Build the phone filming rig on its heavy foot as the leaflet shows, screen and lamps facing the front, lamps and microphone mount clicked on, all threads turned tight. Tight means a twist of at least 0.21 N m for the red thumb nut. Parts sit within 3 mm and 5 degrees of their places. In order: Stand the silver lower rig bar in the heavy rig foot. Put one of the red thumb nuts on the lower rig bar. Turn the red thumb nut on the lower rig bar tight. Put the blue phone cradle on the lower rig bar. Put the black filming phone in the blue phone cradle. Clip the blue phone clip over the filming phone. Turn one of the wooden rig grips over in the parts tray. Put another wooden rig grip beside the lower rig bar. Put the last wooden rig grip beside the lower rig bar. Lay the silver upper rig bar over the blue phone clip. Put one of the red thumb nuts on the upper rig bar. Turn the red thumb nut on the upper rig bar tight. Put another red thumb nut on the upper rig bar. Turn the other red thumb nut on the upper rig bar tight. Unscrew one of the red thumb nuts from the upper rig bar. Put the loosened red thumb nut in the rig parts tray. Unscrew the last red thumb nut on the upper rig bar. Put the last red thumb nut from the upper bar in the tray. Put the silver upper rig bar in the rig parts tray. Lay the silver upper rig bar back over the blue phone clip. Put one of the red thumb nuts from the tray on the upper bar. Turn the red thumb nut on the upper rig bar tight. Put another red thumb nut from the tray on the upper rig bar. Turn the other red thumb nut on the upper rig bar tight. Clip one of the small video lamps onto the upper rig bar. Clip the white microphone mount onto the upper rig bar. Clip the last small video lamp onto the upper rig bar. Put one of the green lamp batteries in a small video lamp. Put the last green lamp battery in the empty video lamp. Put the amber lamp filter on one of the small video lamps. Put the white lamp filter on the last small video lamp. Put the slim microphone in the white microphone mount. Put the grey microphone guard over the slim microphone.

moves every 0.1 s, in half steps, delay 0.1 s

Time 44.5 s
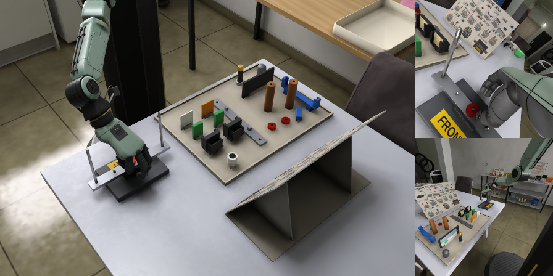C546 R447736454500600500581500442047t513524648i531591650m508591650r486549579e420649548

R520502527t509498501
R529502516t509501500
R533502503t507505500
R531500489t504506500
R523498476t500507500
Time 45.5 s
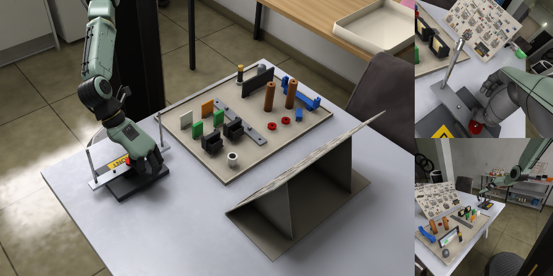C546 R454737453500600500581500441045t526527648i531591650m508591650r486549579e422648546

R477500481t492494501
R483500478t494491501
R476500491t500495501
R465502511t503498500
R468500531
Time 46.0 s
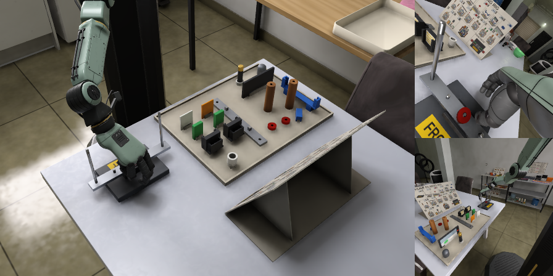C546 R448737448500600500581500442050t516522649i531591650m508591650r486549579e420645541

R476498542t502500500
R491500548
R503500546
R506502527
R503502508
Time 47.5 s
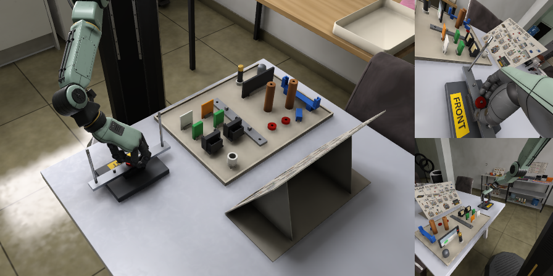C546 R444737460500600500599500489039t519527649i531585650m508585650r486549579e417642536

Rt500501500i500499500m500499500
Rt500501500i500498499
R500502500t500502500i500498500m500499500
R500504502t501506499i500496499m500498499r500500498
Rt500501500i500501500m500499500r500500501
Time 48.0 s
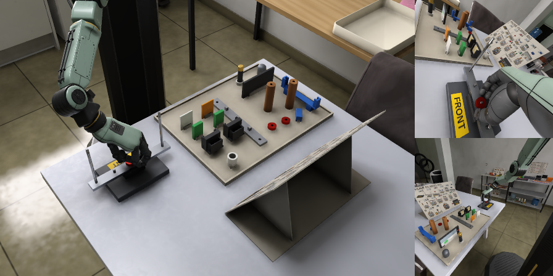C546 R444737460500600500600500490036t519529649i531583650m508584650r486549579e417642535

Ri500501500r500500501
hold
hold
Rt500503500i500498500m500498500
Rt500505500i500496500m500495500
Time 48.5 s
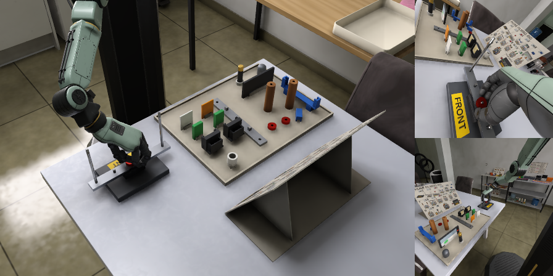C546 R444737461500600500600500490034t519530649i531582650m508583650r486549580e417642535

Rt500505500i500496500
Rt500505500i500496500m500495500
Rt500499500i500496500m500495500
Ri500496500m500495500
R500502500i500496500m500501500
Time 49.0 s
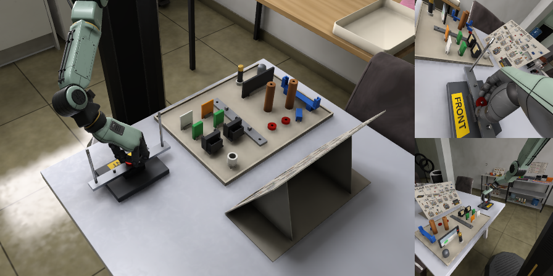C546 R444737461500600500600500490024t519533649i531576650m508576650r486549580e417642535

Ri500495500m500501500
Rt500503500i500499500m500498500
Rt501512497i499496498m500493498r500500498
Rt501514496i499495498m500492497r500500496
Rt501514496i499494498
Rt501515496i499493498m499491497r500500496
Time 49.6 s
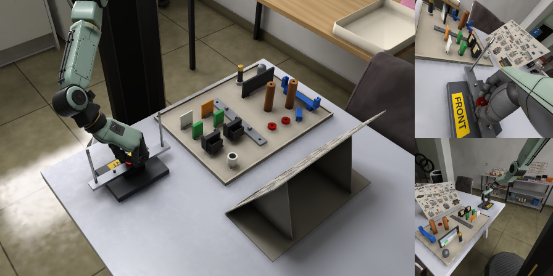C546 R444737461500600500600500490020t520535648i531573650m508575650r486549577e417641535

R500498500t501516495i498492497m499491496r500500497
Rr500500497
Rr500501497
Ri499493498r500501497
hold
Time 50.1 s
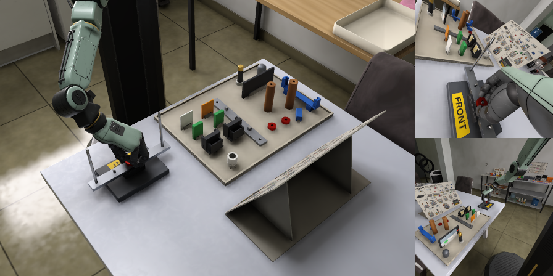C546 R444737461500600500600500490019t519535648i530573649m507574650r486549572e417641535

Rm500492497r500501497
R500496498
hold
Rt501516496r500501499
Rt501519495i498491497m500490496
Rt502521494i498490497m500489496r500501499
R500496500498502500500t502523492i498489496m500488495
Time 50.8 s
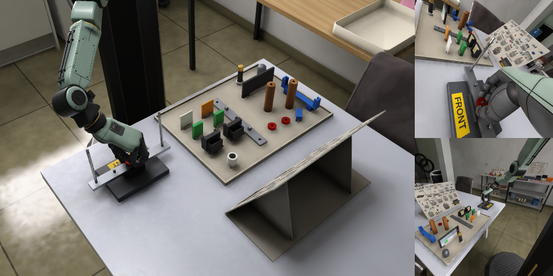C546 R444737461500600500600500490019t519536648i531573649m508574650r486551568e417641535

R500496500498520502500
R500498498500546502500
R500496500500560500500t501521494
R500496500498564500500t501517495i498492497m499491496
R500498500498566500500t501519494i498491497m499489495
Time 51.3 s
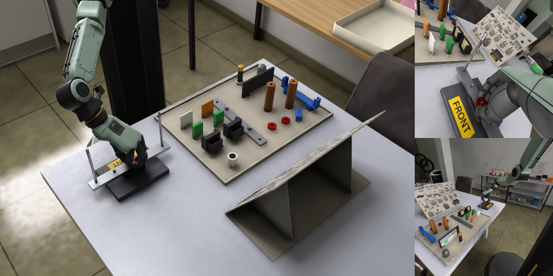C546 R444737461499600500592501462019t519536648i531573649m508574650r486552567e418648547

R498498500498562500500t502522493i498490497
R500496500498558500500t502523493i498489497m500488495
R500496498498548500500
R500496498500526500500i498489496
hold
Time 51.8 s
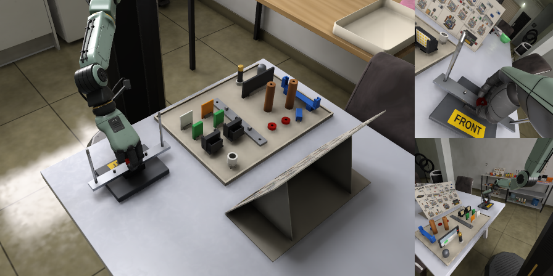C546 R444737461499600500558500419019t519536648i531573650m508574650r486552567e421654565

Rt502522493i499490496m499489495
R498496500498500500500t502524492m499488495
hold
hold
R500496500500518500500
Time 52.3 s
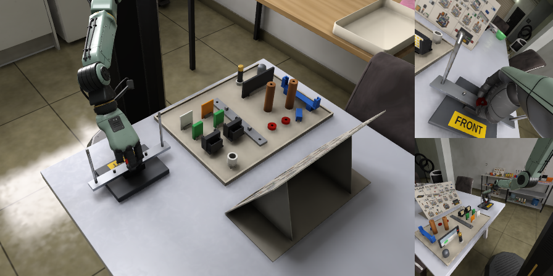C546 R444737461500600500555500416018t519536648i532572649m508574650r486552567e421655566

R500498500500538500500
R500498500500544500500t502520494i497491497m500490496
R498496500500544500500t503522493m500490495
R498498500500544500500t503523493i498490497m500489495
R500498500500542500500i498489496
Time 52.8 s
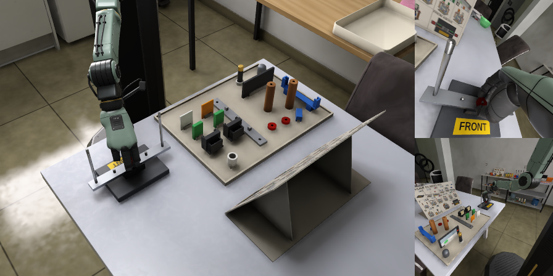C546 R444737461500600500527500404018t519536648i531573649m508574650r486552567e422656571

R500496500500528500500t502522493i498490497
Rt502516496i498493498m500492497
Rt503517495
Rt503520494i498491497m500490496
R498498500500502500500t504524492i498489496m499488495
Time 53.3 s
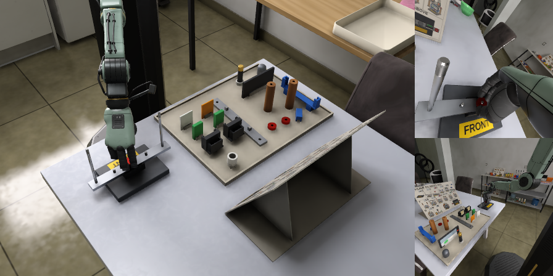C546 R444737461500600500506500400019t519535648i531573650m508574650r486552567e423656572

R498498500500516500500
R500498502500532502500
R500498500500540502500t503522493i498491497m500490495
R498496500500532500500t503516496i498493498m500492497
R498496500
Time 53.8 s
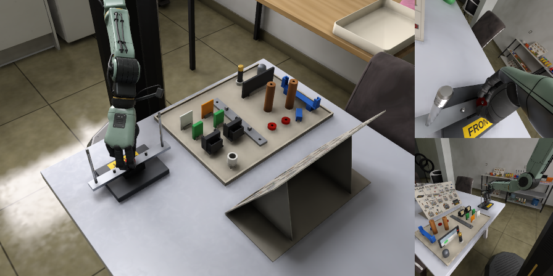C546 R444737461500600500483500401018t518536648i531572649m508574650r486552567e425656572

Rt505519494i498492497m500490495
Rt505522493i498491497m500489495
Rt506524492i498490496m499488494
R498498500500514500500
R498498500500534500500
R498496500500544500500
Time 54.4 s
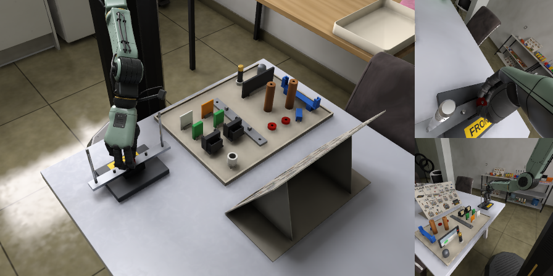C546 R444737461500600500476500403018t518536648i532572649m507574649r486552567e425656571

R498496500500532500500
hold
hold
R498496500502528502500
R498496500502554500500t508523492m500488495
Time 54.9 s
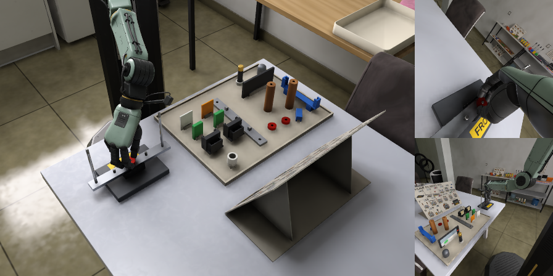C546 R444737461500600500456500410018t517536648i532572649m507574649r486552567e428655568

R498496500500556500500
R498496500500534502500
Rt511524493i497490497
hold
R496496503t513524493
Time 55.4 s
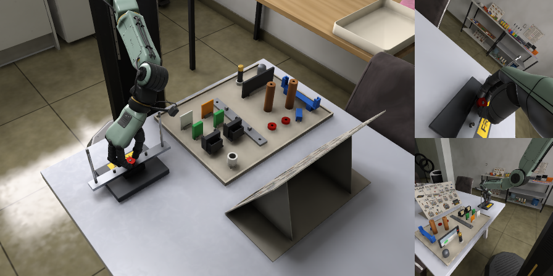C546 R444737460500600500428500430018t514536648i532571649m508574649r486552567e432653561

R496496503502506500500
R496496503502526500500t514524492
R498496502500540500500
R498496502500528500500
R498496502t515525492i496489496
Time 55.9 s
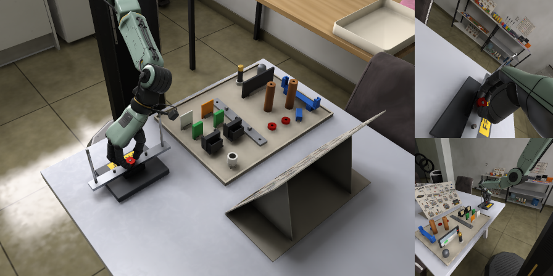C546 R444737460500600500419500442018t515536648i532572650m508574650r486552567e435651556

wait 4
Rt516525491
R502498500
hold
hold
R502498500500524500500
